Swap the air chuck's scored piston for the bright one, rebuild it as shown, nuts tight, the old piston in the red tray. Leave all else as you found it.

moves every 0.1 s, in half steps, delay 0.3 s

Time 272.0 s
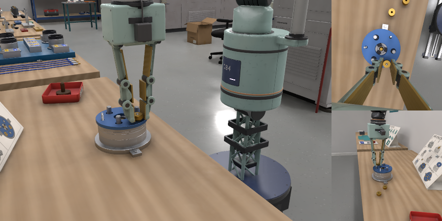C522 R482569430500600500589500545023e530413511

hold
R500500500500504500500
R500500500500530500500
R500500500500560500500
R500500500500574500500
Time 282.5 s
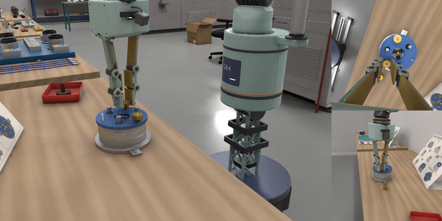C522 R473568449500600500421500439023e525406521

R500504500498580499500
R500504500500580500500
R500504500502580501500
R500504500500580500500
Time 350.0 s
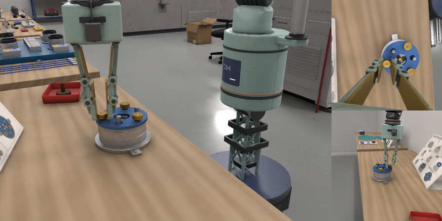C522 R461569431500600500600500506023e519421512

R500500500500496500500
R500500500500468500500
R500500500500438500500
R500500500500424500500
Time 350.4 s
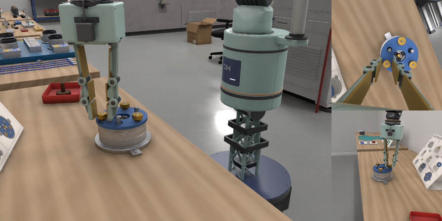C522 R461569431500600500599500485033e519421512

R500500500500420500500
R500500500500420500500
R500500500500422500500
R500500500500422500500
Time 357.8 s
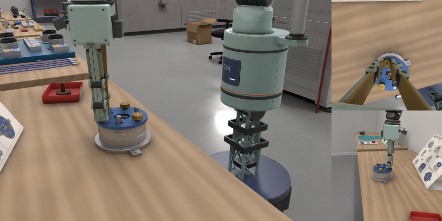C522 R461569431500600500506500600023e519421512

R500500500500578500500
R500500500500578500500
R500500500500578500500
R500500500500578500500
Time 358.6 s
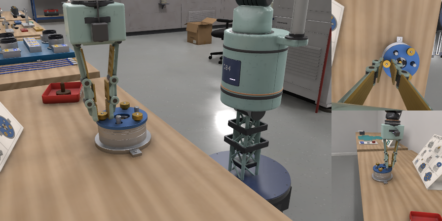C522 R461569431500600500593500537023e519421512

hold
hold
R500500500500496500500
R500500500500470500500
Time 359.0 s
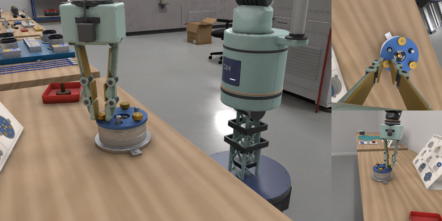C522 R461569431500600500599500486024e519421512

R500500500500438500500
R500500500500424500500
R500500500500422500500
R500500500500420500500
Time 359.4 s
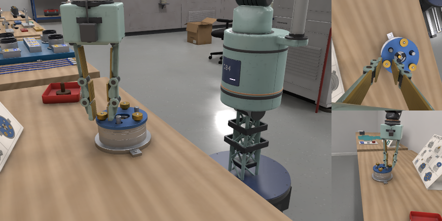C522 R461569431500600500600500494033e519421512

R500500500500422500500
R500500500501422498500
R500500500501422498500
R500500500500422500500
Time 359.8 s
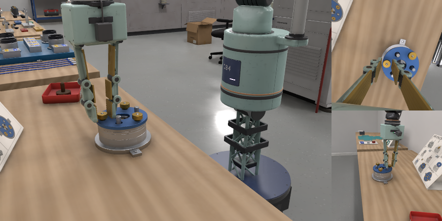C522 R461569431500600500581500558033e519421512

R500500500500422500500
R500500500500422500500
R500502500500424500500
R500500500500422500500
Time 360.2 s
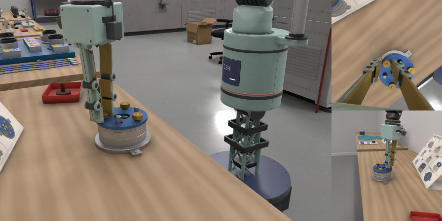C522 R461569431500600500541500591033e519421512

R500500500500422500500
R500500500500422500500
R500498500500422500500
R500500500500422500500
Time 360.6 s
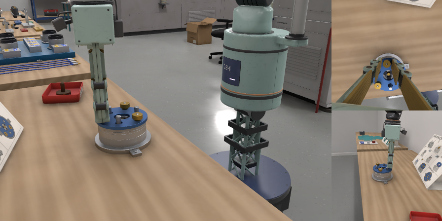C522 R461569431500600500474500597033e519421512

R500500500500422500500
R500500500500422500500
R500500500500424500500
R500500500500422500500
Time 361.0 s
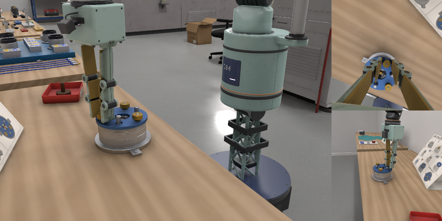C522 R461569431500600500429500571033e519421512

R500500500500422500500
R500500500500422500500
R500500500500422500500
R500500500500422500500
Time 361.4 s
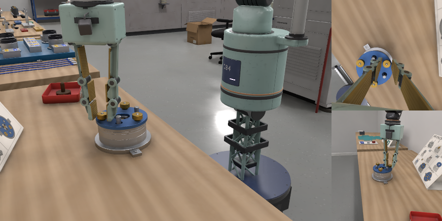C522 R461569431500600500402500518033e519421512

R500500500500422500500
R500500500500424500500
R500500500500424500500
R500500500500422500500
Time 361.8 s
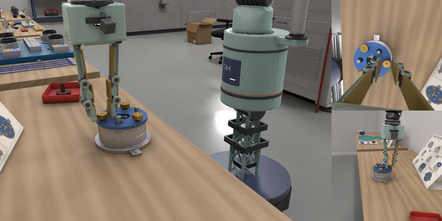C522 R461569431500600500409500459033e519421512

R500500500500422500500
R500500500500422500500
R500500500500422500500
R500500500500424500500
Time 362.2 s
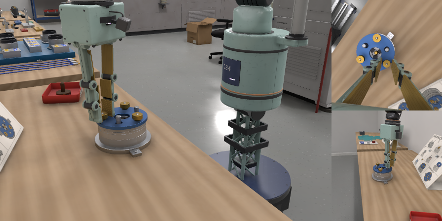C522 R461569431500600500455500411033e519421512

R500500500500422500500
R500500500500422500500
R500500500500422500500
R500500500500440500500
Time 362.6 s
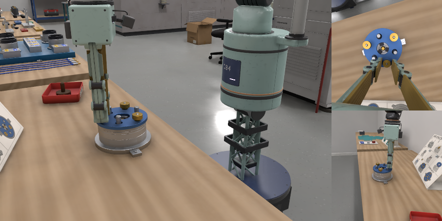C522 R461569431500600500513500401033e519421512

R500500500500474500500
hold
R500500500500500500500
R500500500500500500481
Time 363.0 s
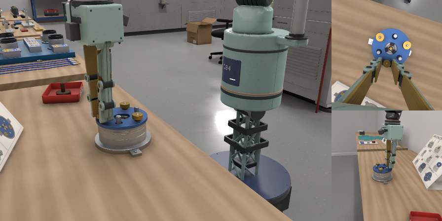C522 R461569431500600500559500419033e519421512

hold
hold
hold
hold
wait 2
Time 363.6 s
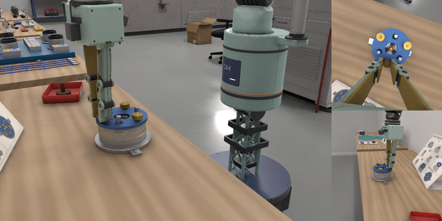C522 R461569431500600500559500420024e519421512

hold
R500500500500534500500
R500500500500568500500
R500500500500578500500
R500500500500578500500
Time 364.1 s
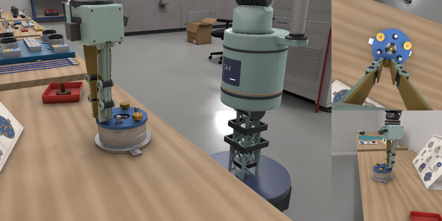C522 R461569431500600500557500418023e519421512

R500500500500578500500
R500500500500578500500
R500500500500578500500
R500500500500578500500
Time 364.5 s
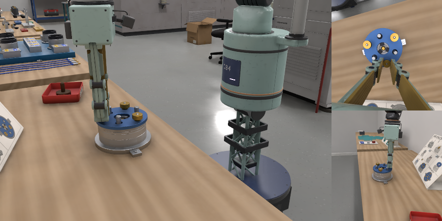C522 R461569431500600500500500400023e519421512

R500500500500578500500
R500500500500578500500
R500500500500578500500
R500500500500578500500
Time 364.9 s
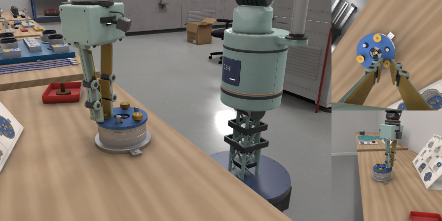C522 R461569431500600500450500414023e519421512

R500500500500580500500
R500500500500580500500
R500500500500578500500
R500500500500578500500
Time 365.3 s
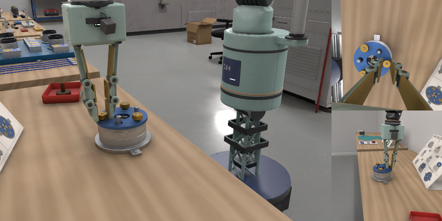C522 R461569431500600500406500465023e519421512

R500500500500578500500
R500500500500578500500
R500500500500578500500
R500500500500578500500
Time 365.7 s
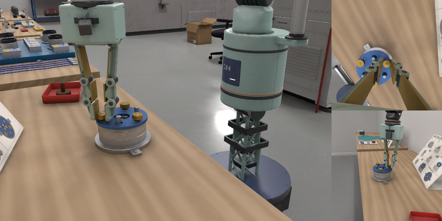C522 R461569431500600500403500525023e519421512

R500500500500578500500
R500500500500578500500
R500500500500580500500
R500500500500578500500
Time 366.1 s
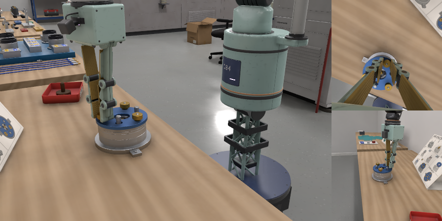C522 R461569431500600500434500576023e519421512

R500500500502578501500
R500500500502578501500
R500500500500578500500
R500500500500578500500
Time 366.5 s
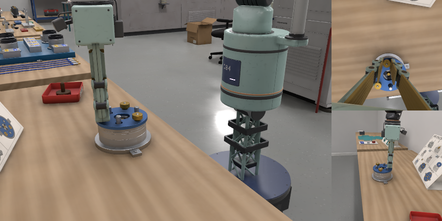C522 R461569431500600500490500599023e519421512

R500500500500580500500
R500500500500580500500
R499500502500580500500
R500498500500578500500
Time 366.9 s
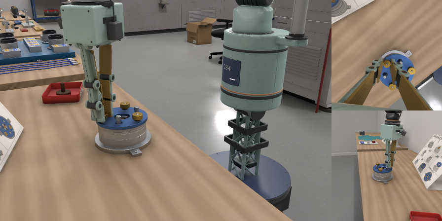C522 R461569431500600500548500588023e519421512

R500500500500566500500
R500500500500486500500
hold
hold
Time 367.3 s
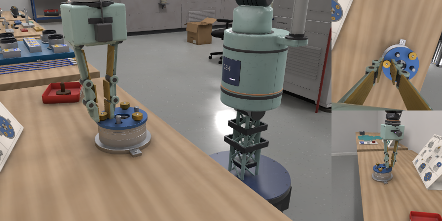C522 R461569431500600500588500547024e519421512

hold
hold
R500500500500532500500
R500500500500562500500
R500500500500574500500
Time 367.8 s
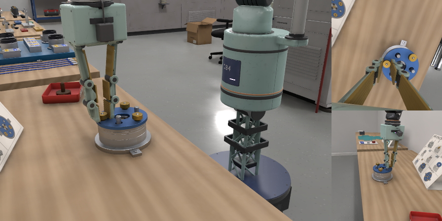C522 R461570431500600500582500557023e519421512

R500500500500570500500
R500500500500542500500
R500498500500514500500
hold
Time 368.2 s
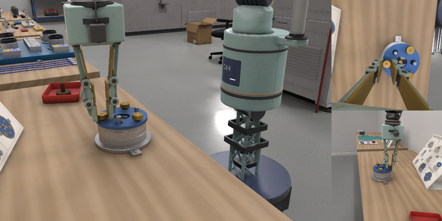C522 R461570431500600500597500524023e519421512

hold
hold
hold
R500496500
hold
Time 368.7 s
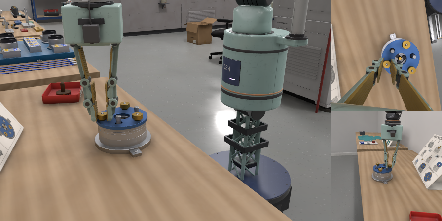C522 R461570431500600500600500506023e519421512

hold
R500496500500502500511
hold
hold
hold
R500500500
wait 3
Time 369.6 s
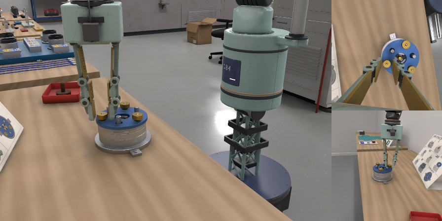C522 R461569431500600500600500505034e519421512

hold
hold
R500502500
hold
R500502500
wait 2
R500488500
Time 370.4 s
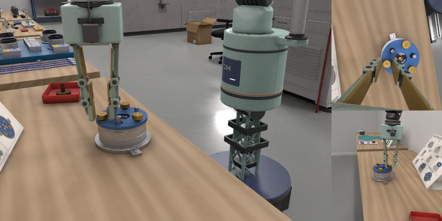C522 R461569431500600500600500505034e519421512

R500474500
R502450501
R503432502500500500540
R512416514500500500540
R528410528500500500540
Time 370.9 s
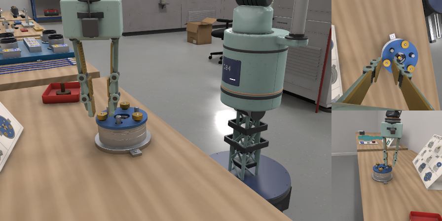C522 R461565431500600500600500505034e519420513

R550408549501500498540
R568412566501500498540
R573428574501500498540
R567450571504500498533
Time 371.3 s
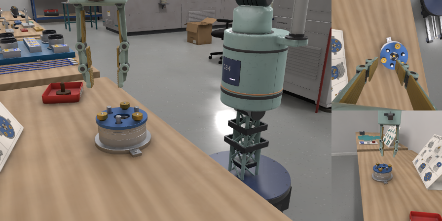C522 R466547436499600499600501505066e524408519

R548482552
R530504532
R515510514
hold
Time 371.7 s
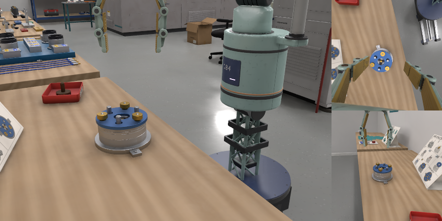C522 R480533450498600498600502505120e537387534

hold
hold
hold
hold
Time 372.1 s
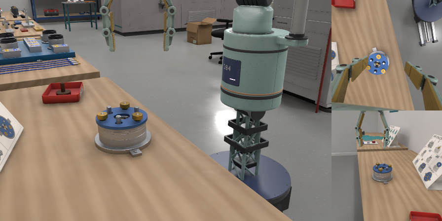C522 R483534453499600499600501505120e539385536

hold
hold
hold
hold
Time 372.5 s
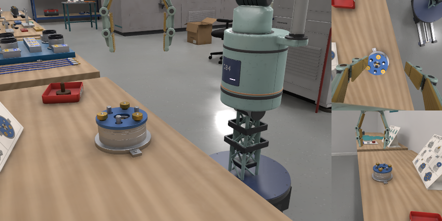C522 R483535453500600500600500505120e539386535

hold
hold
hold
hold
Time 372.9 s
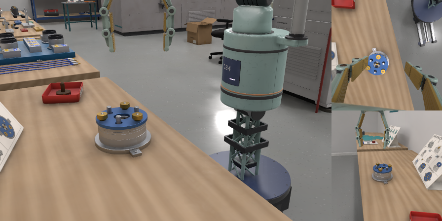C522 R483535453500600500600500505120e539386535

hold
hold
hold
hold
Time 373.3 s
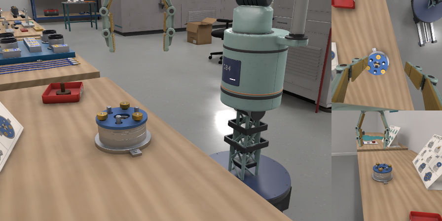C522 R483535453500600500600500505120e539386535

done
